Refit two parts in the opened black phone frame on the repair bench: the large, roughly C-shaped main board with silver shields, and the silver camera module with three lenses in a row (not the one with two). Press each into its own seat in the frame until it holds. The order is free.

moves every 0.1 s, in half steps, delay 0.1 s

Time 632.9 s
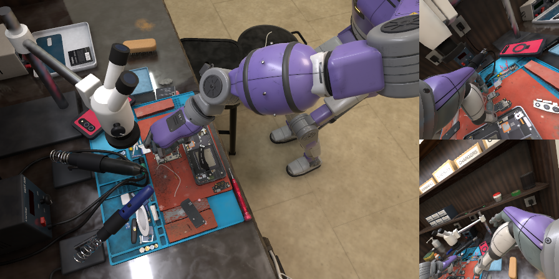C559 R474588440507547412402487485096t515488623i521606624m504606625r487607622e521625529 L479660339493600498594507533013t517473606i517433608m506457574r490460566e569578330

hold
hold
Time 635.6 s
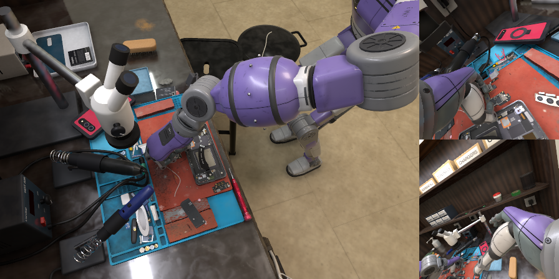C559 R474588440507547412402487485096t515488623i521606624m504606625r487607622e521626529 L480667337513599505593486534013t517473606i518434607m506457574r490460566e565586330

hold
Li499498501
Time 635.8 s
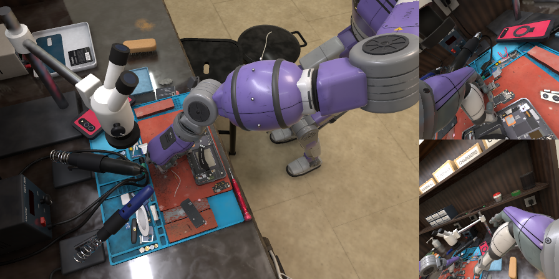C559 R474587440507547412402487485096t515488623i521606624m504606625r487607622e521626529 L481667335513599505593486534013t517473606i517434607m506457574r490460566e566587330

hold
hold
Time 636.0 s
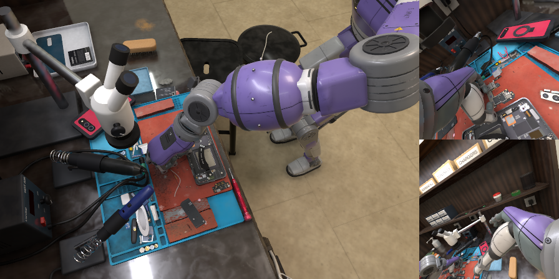C559 R474588440507547412402487485096t515488623i521606624m504606625r487607622e521626529 L481667335513599505593486534013t517473606i517434607m506457574r490460566e566587330

Li499497501
hold
L500498500500500500500
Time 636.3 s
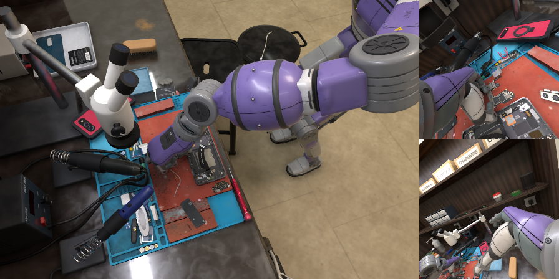C559 R474587440507547412402487485096t515488623i521606624m504606625r487607622e521626529 L481667335513599505593486534013t517473606i517433607m506457574r490460566e566587330

L498492501i499498502
L494486502499500503500
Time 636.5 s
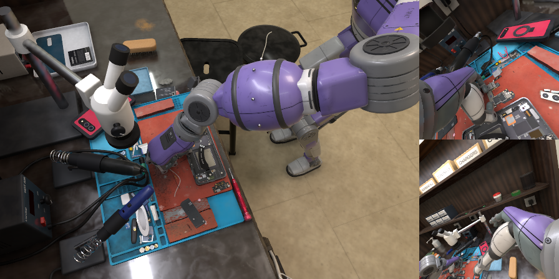C559 R474588440507547412402487485096t515488623i521606624m504606625r487607622e521626529 L481667335513599505593487534014t517473606i517432607m506457574r490460566e566586330

L485484510495500510500i500501500
L478488517495500515500i500502499
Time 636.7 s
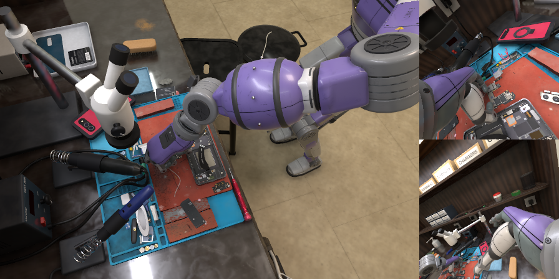C559 R474588440507547412402487485096t515488623i521606624m504606625r487607622e521626529 L480666335512599504593487534015t517473606i517431609m506457574r490460566e566586330

L478494517495502515500
L483496511496502512500i500501499
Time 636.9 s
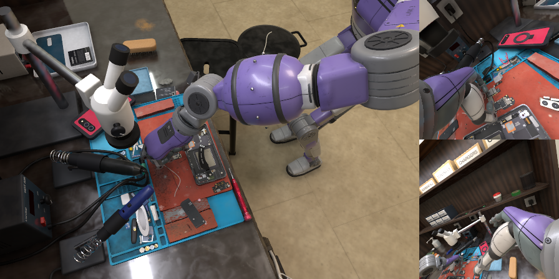C559 R474587440507547412402487485096t515488623i521606624m504606625r487607622e521625529 L478664337506600502594493534014t517474606i517432608m506457574r490460566e566585330

L491498505
hold
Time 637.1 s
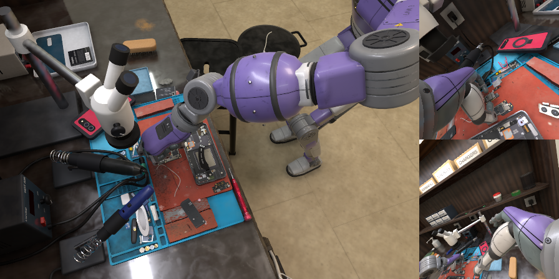C559 R474588440507547412402487485096t515488623i521606624m504606625r487607622e521625529 L475664338501600500594499533014t517474606i517432608m506457574r490460566e565585331

hold
hold
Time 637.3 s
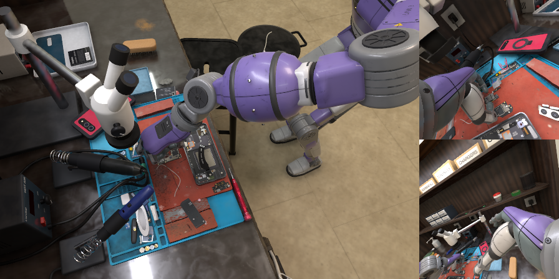C559 R474587440507547412402487485096t515488623i521606624m504606625r487607622e521625529 L475664338501600500594499533014t517473606i517433608m506457574r490460566e565585331

hold
L493508498499498503500t500502500i500498500
L484516497
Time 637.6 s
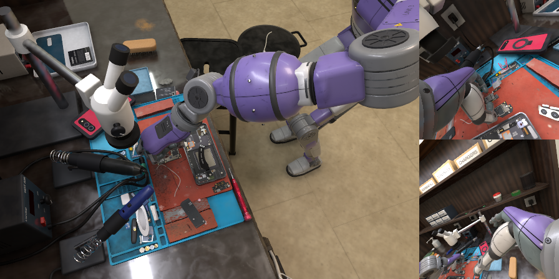C559 R474587440507547412402487485096t515488623i521606624m504606625r487607622e521625529 L475664338501600500594499533014t517474606i517433608m506457574r490460566e565585331

L487520499
L495516498
